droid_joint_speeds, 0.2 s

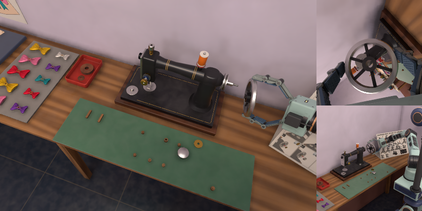R joints 54 68 32 63 41 76 -12, 645 -163 176, 41 85 -33, -41 -15 -90, 126. Torso joints 378. Base. Camera 143 31 750, 53 12 -84, 30 -95 6

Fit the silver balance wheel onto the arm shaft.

[-0.05, 0.12, 0.03, -0.09, 0.26, -0.05, 0.45, 0.16, 0.000, 0.000, 0.000, 0.00]
